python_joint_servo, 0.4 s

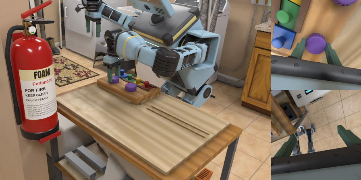R joints 155 59 -86 120 -60 108 -114, 394 -271 1016, 0 0 -100, 0 -100 0, 110. L joints 129 24 -83 108 96 -97 -162, 456 61 873, 0 0 -100, 92 39 0, 51. Torso joints 281. Base. Camera 1115 1125 1415, -54 -72 -44, -81 58 5
right.servo_j([2.706, 1.037, -1.494, 2.091, -1.055, 1.880, -1.994])
right.gripper.move(0.110)
left.servo_j([2.248, 0.424, -1.454, 1.891, 1.680, -1.690, -2.832])
left.gripper.move(0.051)
torso.move(0.281)
base.move(0.000, 0.000, 0.000)

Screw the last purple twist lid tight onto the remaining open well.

left.servo_j([2.246, 0.425, -1.454, 1.893, 1.678, -1.688, -2.836])
left.gripper.move(0.064)
